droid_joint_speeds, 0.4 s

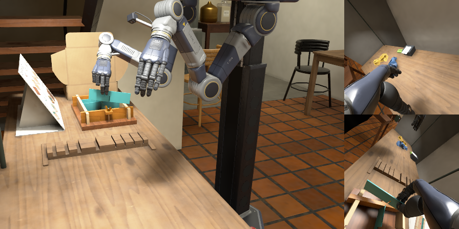R joints 19 22 23 96 38 -113 -84, 431 -309 911, 13 3 -99, 52 85 9, 0, tips 15 39 124, 24 52 126, 6 52 125, -10 40 58, -21 38 54. L joints -13 46 6 98 -28 -110 35, 554 197 1071, 9 -13 -99, -74 -67 2, 96, tips 15 12 123, 21 -106 124, 4 -106 125, -13 -107 122, -28 -104 102. Torso joints 624. Base. Camera 1083 1003 1328, -58 -74 -34, -79 61 3

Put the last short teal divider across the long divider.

[1.03, 0.42, -1.33, -0.69, 0.37, -0.06, -0.23, 1.00, 0.000, 0.000, 0.000, 0.000, 0.000, 0.000, 0.000, 0.000, 0.000, 0.000, 0.000, 0.000, 0.000, 0.000, 0.000, 0.00, 0.00, 0.00, -0.01, 0.00, 0.00, 0.00, 0.00, 0.000, 0.000, 0.000, 0.000, 0.000, 0.000, 0.000, 0.000, 0.000, 0.000, 0.000, 0.000, 0.000, 0.000, 0.000, -0.001, 0.000, 0.000, 0.000]
